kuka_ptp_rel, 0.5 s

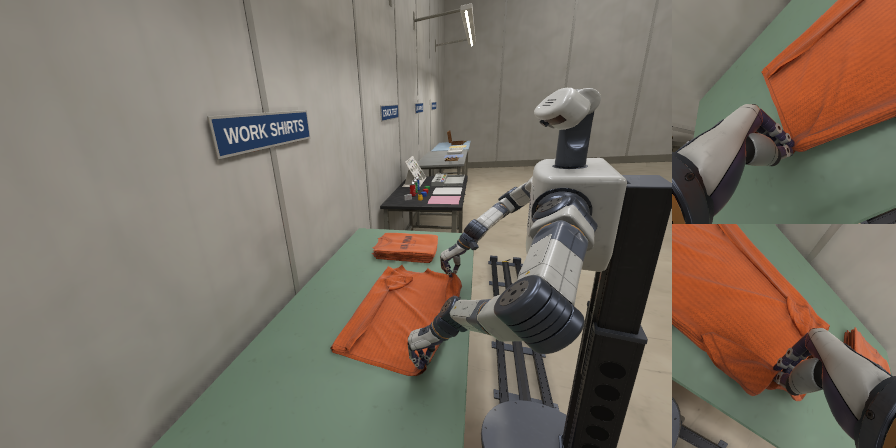R joints 35 57 -75 129 17 -66 64, 399 -168 90, -4 -1 -100, 97 25 -4, 0, tips 15 36 125, 22 48 125, 5 47 125, -12 47 122, -28 49 109. L joints 53 81 -102 126 10 -46 87, 376 339 66, -5 0 -100, -100 -5 5, 0, tips 13 -40 125, 22 -50 126, 4 -49 125, -13 -47 122, -28 -49 109. Torso joints 798. Base. Camera 161 1076 795, 51 -79 -33, -86 -51 -11

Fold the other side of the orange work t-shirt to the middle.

R: PTP_REL {A1 6.68, A2 -4.78, A3 2.82, A4 -5.86, A5 13.69, A6 -7.17, A7 -4.09}
L: PTP_REL {A1 6.07, A2 -2.87, A3 2.24, A4 -4.39, A5 19.84, A6 -1.85, A7 -14.22}
